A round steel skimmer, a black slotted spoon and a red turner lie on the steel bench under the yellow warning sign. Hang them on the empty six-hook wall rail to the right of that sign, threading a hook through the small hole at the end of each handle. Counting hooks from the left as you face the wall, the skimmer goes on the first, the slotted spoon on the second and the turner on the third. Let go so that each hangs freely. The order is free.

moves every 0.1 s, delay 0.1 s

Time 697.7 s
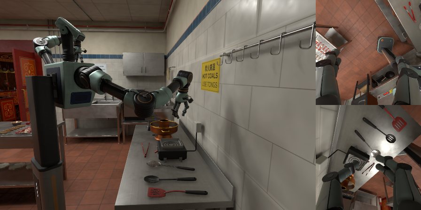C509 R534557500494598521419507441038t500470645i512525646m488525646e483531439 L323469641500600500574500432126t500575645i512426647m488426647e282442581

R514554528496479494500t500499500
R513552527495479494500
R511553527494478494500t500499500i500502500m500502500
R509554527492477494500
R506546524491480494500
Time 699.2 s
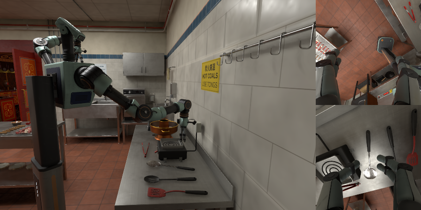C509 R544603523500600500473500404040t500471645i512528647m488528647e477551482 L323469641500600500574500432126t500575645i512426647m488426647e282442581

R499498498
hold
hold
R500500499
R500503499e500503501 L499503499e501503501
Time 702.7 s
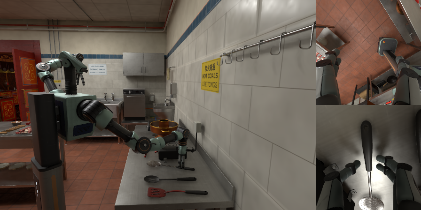C509 R543651523500600500472500404036t500473645i512526647m488526647e475598481 L323514641500600500574500432126t500575645i512426647m488426647e282487581

R499510499t500514496i500488497m500488497
R500505499t500504499i500497499m500497499
R500502499t500496501i500503501m500503501
Rt500491503
R499500499i500506502m500506502
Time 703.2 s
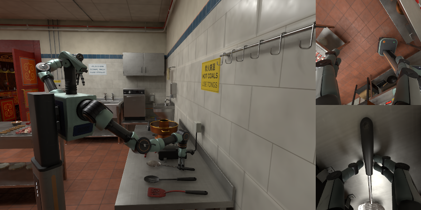C509 R543656523501600500472500404024t500479644i512520645m488520645e475598482 L323514641500600500574500432126t500575645i512426647m488426647e282487581

Rt500502501i500499501m500499501
Rt500504500i500496500m500496500
Rt500505500m500496500
Rt500505500i500495500m500495500
Rt500505500i500496500m500496500
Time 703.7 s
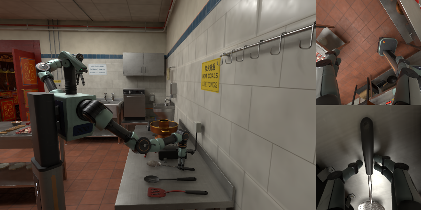C509 R543655523501600500472500404024t500479646i512520646m488519646e475598482 L323514641500600500574500432126t500575645i512426647m488426647e282487581

Rt500505500i500496500m500496500
R499501498t500505500i500495500m500496500 L500499498
Rt500506498i500496499m500496499
Rt500518492i500486495m500487495
Rt500529484i500478490m500478490
Rt500532481i500475488m500476488
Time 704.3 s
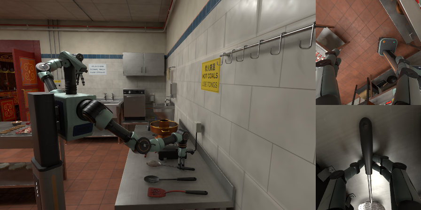C509 R543655523501600500472500404017t500483646i512517647m488516646e475598481 L323514641500600500574500432126t500575645i512426647m488426647e282487581

Ri500474488m500475488
hold
Rt500530483
hold
R500499499
R500496499
R500492499501499501500
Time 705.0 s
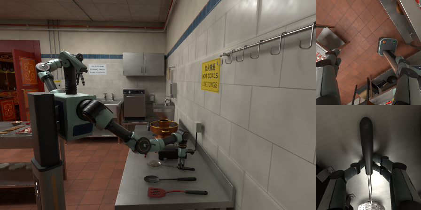C509 R543655523501600500472500404014t500484645i512516646m488515646e475598482 L323514641500600500574500432126t500575645i512426647m488426647e282487581

R500486499
R499481499
R499481499
R499485499
R499491499
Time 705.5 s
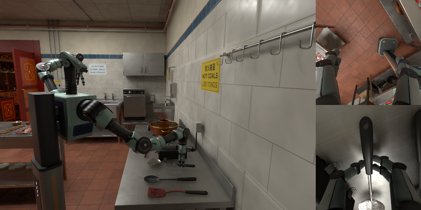C509 R543649523500600501473501404014t500484645i512516646m488515646e476598480 L323514641500600500574500432126t500575645i512426647m488426647e282487581

hold
hold
hold
R500496499 L499497499
R500491499e501491502 L499492499e501492501
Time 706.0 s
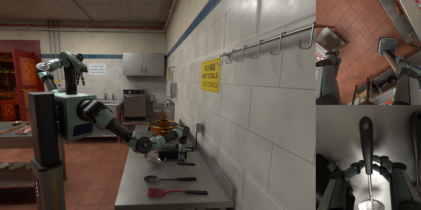C509 R543647523500600500473500404014t500484645i512516646m488515646e476597480 L323514641500600500574500432126t500575645i512426647m488426647e282487581

R500483499e500482502 L499484498e500484501
R499476499e501477502 L499477498e501477500
R498471499e501476502 L498471498e505474499
R499473499e501477502 L499473499e505475500
R499477499e501477502 L500477499e502477501
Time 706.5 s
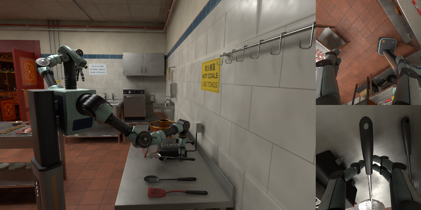C509 R543636523500600500473500404014t500484645i512516646m488515646e476589480 L323503641500600500574500432126t500575645i512426647m488426647e282478580

R499478499e500477502 L500479499e501478501
R499478500e500477502 L499478499e501478501
R499477500e501477502 L498478499e501478501
R499481499e500478502 L499481499e499480501
R499488498e500483502 L499489498e497487502
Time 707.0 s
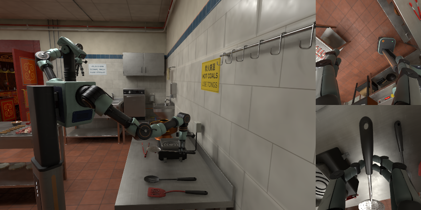C509 R543625523500600501473501404014t500484645i512516646m488515646e476577480 L323492641500600500574500432126t500575645i512426647m488426647e283467580

hold
L499499499
hold
hold
hold
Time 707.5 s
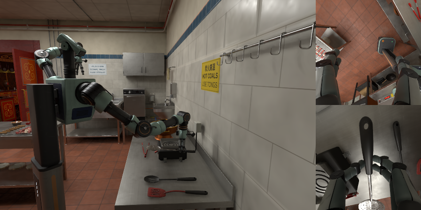C509 R543623523500600500473500404014t500484645i512516646m488515646e476573480 L323490641500600500573500432126t500575645i512426647m488426647e282463581

R500491495502500501500
R501483491504500501500
R502473486506498501500
R502467483508495502500
R501458478509492501500
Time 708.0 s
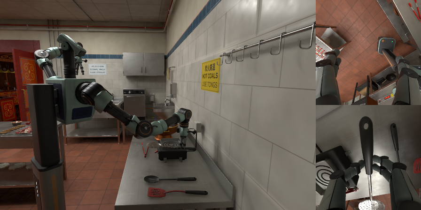C509 R544615519499600507475506404014t500484645i512516646m488515646e478572475 L323490641500600500574500432126t500575645i512426647m488426647e282463580

R500450474510489500500
R499447473510488499500
R499445472509488498500
R498446473508489496500
R498447474507491495500t500529484i500474487m500474487
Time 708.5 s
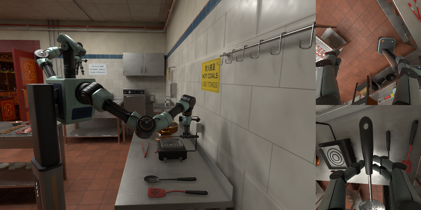C509 R544589506499597523494523403014t500484645i512516646m488515646e483562453 L323490641500600500574500432126t500575645i512426647m488426647e282463581

R498447474506493495500
R497447475505495495500
R496446475504496496500
R495445475503497496500
R494444476502498496500
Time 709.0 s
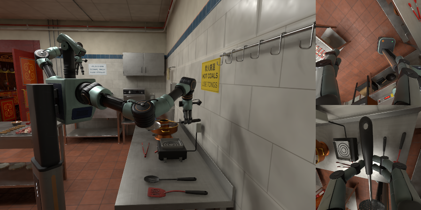C509 R543565495505595531507530405014t500484645i512516646m488515646e483540430 L323490641500600500574500432126t500575645i512426647m488426647e282463581

R494448478500499496500
R495459483500500497500e486445481
R497473490e485444484
R497478492499501499500e490460494
R498478492499500499500
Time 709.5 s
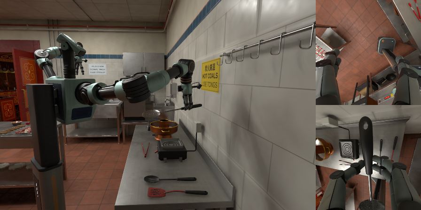C509 R541540485511594532510531405014t500484645i512516646m488515646e477512419 L323490641500600500574500432126t500575645i512426647m488426647e282463581

R498479492499500498500
R498473490498500498500
R499458485496500497500
R502444481494500495500
R504438483493499493500
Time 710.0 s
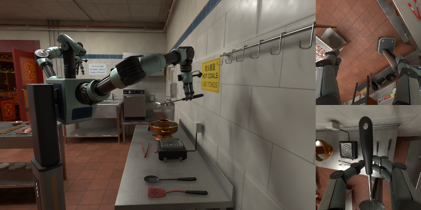C509 R542524479515595527511525404014t500484645i512516646m488515646e471495419 L324490640500600500574500432126t500575645i512426647m488426647e282463581

R507436485492499492500
R511438488492499492500
R515443490492499492500
R517450492493500492500
R517460494495502492500
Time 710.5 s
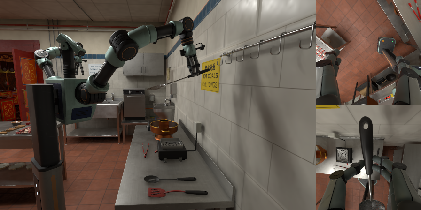C509 R548492472528595513515509402014t500484645i512516646m488515646e463468434 L323490641500600500574500432126t500575645i512426647m488426647e282463581

R514471496497503493500
R510480497498502495500
R504489497499501497500
hold
hold
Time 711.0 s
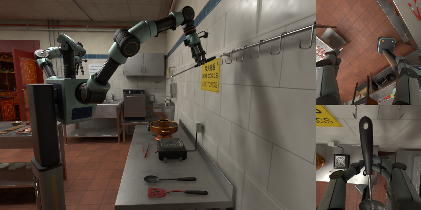C509 R554481471537593508513503401014t500484645i512516646m488515646e464462446 L323490641500600500574500432126t500575645i512426647m488426647e282463581

hold
hold
hold
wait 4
R497499499
hold
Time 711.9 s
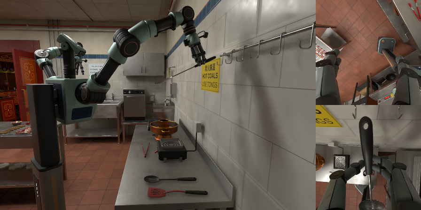C509 R554481471537592508513503401014t500484645i512516646m488515646e463462446 L323490641500600500574500432126t500575645i512426647m488426647e282463581

R498499499
hold
R499499499
R502499499
R507499500
R511499501500500501500
R511500501t500529485m500473486
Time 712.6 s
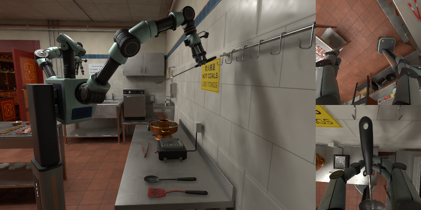C509 R554481471537593508513503401014t500484645i512516646m488515646e465463447 L323490641500600500574500432126t500575645i512426647m488426647e282463581

R508500500
R502499499500499500500
hold
hold
hold
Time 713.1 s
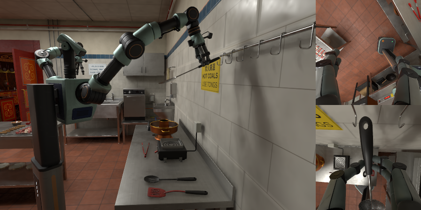C509 R559482471536593508514503401014t500484645i512516646m488515646e468464452 L324490641500600500574500432126t500575645i512426647m488426647e282463581

hold
hold
hold
R500498503
R500497506
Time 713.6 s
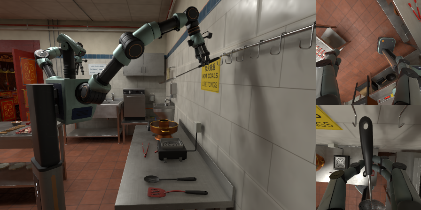C509 R559482471536593508514503401014t500484645i512516646m488515646e468464452 L323490641500600500574500432126t500575645i512426647m488426647e282463581

R502496511
R503496514
R503499514
R502501510
R500503503500501501500
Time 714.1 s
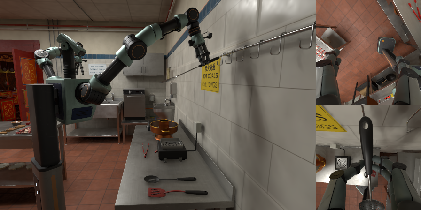C509 R561481476536593508514503401014t500484645i512516646m488515646e471465460 L323490641500600500574500432126t500575645i512426647m488426647e282463581

R498505499
R498505498500500502500
R499504499500500502500
R500504500499501502500
R499504501
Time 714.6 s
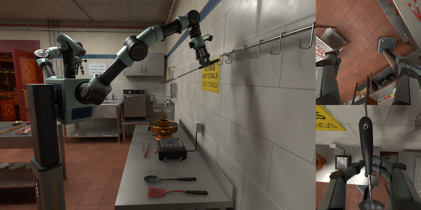C509 R561483478534594508513503401014t500484645i512516646m488515646e472466461 L323490640500600500574500432126t500575645i512426647m488426647e282463580

R499502500
R498500499
hold
hold
R499503498499501499500
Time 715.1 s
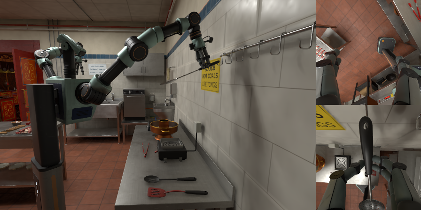C509 R562485479534594507512503401014t500484645i512516646m488515646e472466461 L323490641500600500574500432126t500575645i512426647m488426647e282463581

R500508499498501496500
R501510500499502491500
R501511500500503487500
R501511500500503484500
R502511500500503484500
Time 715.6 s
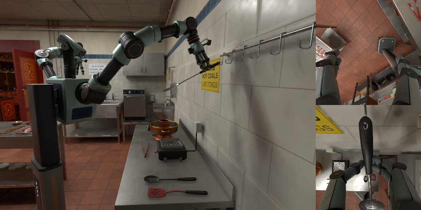C509 R563489479544590503509499400014t500484645i512516646m488515646e467463450 L323490641500600500574500432126t500575645i512426647m488426647e282463581

R504511501500502484500
R505511502501502485500
R506510502501502484500
R506509501500503484500
R506508500500503484500
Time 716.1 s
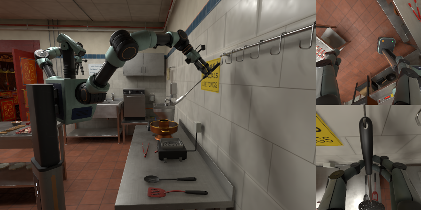C509 R566495479569573501504497400014t500484645i512516646m488515646e463469433 L323490641500600500574500432126t500575645i512426647m488426647e282463581

R506508501500503484500
R507508501501503484500
R508507501501503484500
R508506500500503485500
R509506500500503484500
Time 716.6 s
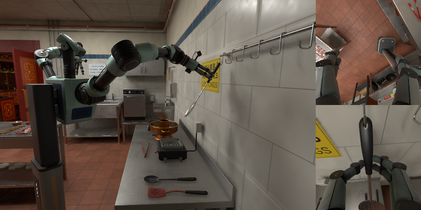C509 R571499480587550497498497400014t500484645i512516646m488515646e467481424 L323490641500600500574500432126t500575645i512426647m488426647e282463581

R509505501501502484500
R509505501501502484500
R510504500501503484500
R510504500501503484500
R508503500501502486500
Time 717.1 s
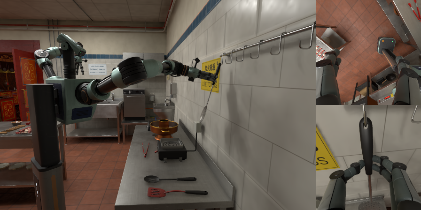C509 R577502481597523493493499400014t500484645i512516646m488515646e474496421 L323490641500600500574500432126t500575645i512426647m488426647e282463581

R505502500501502489500t500524489i500479491m500478490
R502500500500501494500t500509497i500492497m500491497
Rt500499500i500501500m500501500
Rt500498500i500502500m500502500
Rt500498499i500503500m500503500
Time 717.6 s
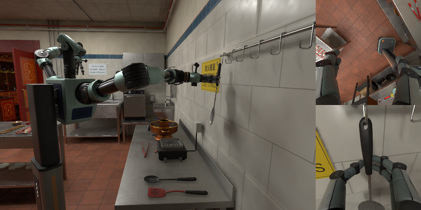C509 R580503481599508491490501400017t500482646i512516646m488515646e476500422 L323490641500600500574500432126t500575645i512426647m488426647e282463581

Rt500497500i500504500m500504500
Rt500490500i500510500m500511500
R499499499
Rt500493500
hold
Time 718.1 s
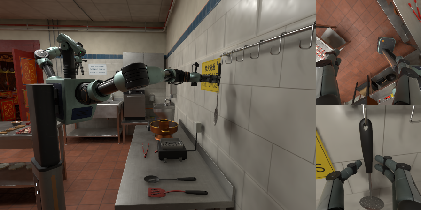C509 R580503481599508491490501400034t500474646i512525646m488525646e476500422 L323490641500600500574500432126t500575645i512426647m488426647e282463581

hold
hold
hold
hold
hold
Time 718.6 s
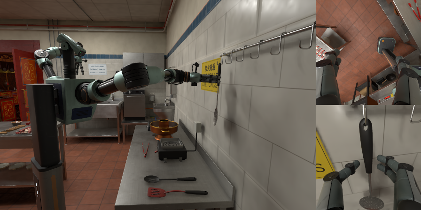C509 R580503481599508491490501400040t500471645i512528646m488528646e476500422 L323490641500600500574500432126t500575645i512426647m488426647e282463581

R490498499501500506500
R481499500501500512500
R472513503500500515500
R469532506498499516500
R473547507497499517500
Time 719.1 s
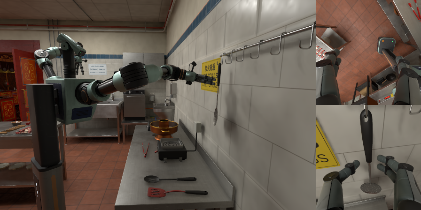C509 R572507483596525491491500400040t500471645i512528646m488528646e475500420 L323490641500600500574500432126t500575645i512426647m488426647e282463581

R480555506497499517500
R484560505498499518500e509547503
R486560504499499518500e507535503
R488559502500499518500e505525504
R490558500500500518500e504538505
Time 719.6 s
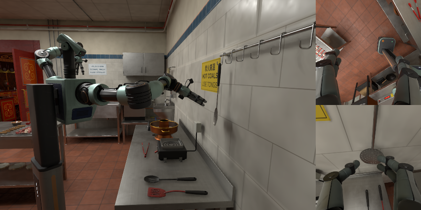C509 R562538486584554492494494400040t500471645i512528646m488528646e479519420 L324490641500600500574500432126t500575645i512426647m488426647e282463581

R491559500501500518500
R492560501500500518500
R493560501500499517500
R494560502500499517500
R492560500500499516500
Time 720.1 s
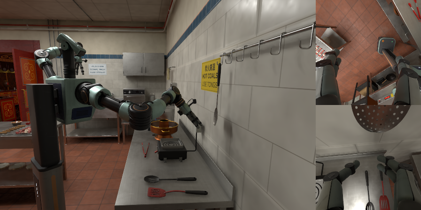C509 R558568487565576493496494400040t500471645i512528646m488528646e480542426 L323490641500600500574500432126t500575645i512426647m488426647e282463581

R490559501500499516500
R489560500500498516500
R489559501501498516500
R489559501501498516500
R488560501501499516500
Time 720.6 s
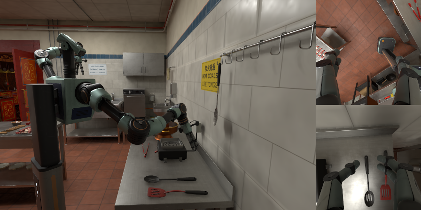C509 R553604488536593496501495400040t500471645i512528646m488528646e476561435 L323490641500600500574500432126t500575645i512426647m488426647e282463581

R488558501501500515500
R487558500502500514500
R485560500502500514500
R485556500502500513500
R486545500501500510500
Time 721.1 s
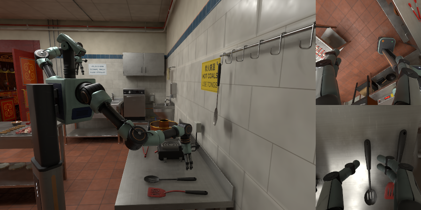C509 R545637489509600499503499400040t500471645i512528646m488528646e472574447 L323490641500600500574500432126t500575645i512426647m488426647e282463581

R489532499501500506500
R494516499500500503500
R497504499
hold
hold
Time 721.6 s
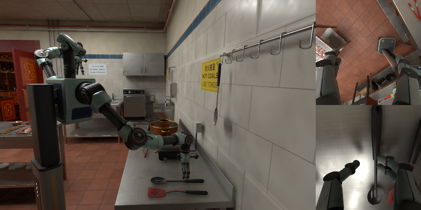C509 R541649489500600500503500400040t500471645i512528646m488528646e471578454 L323490641500600500574500432126t500575645i512426647m488426647e282463581

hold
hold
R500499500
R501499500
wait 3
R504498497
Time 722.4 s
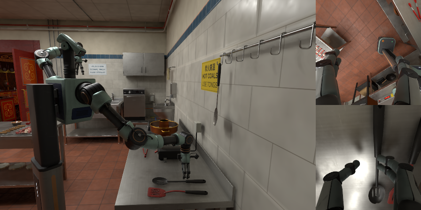C509 R542649489500600500503500400040t500471645i512528646m488528646e471578455 L323490641500600500574500432126t500575645i512426647m488426647e282463581

R510496493
R518494489
R521493487500501500500
R519494488
R514495491
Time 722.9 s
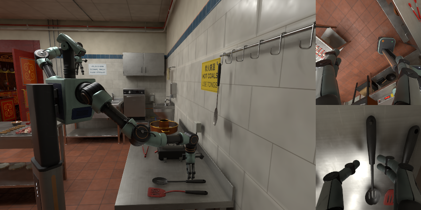C509 R549647485500600500502500400040t500471645i512528646m488528646e475574458 L323490641500600500574500432126t500575645i512426647m488426647e282463581

R507497495
hold
hold
hold
L499500499
R499502500e500504500 L499503499e501503500
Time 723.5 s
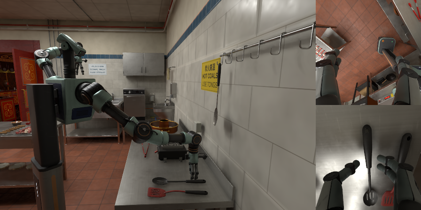C509 R552646483500600500502500400040t500471645i512528646m488528646e478572460 L323490641500600500574500432126t500575645i512426647m488426647e282463581

R499506500e500508500 L499507499e501507500
R499507499e500508500 L499507499e501508500
R499503499
hold
hold
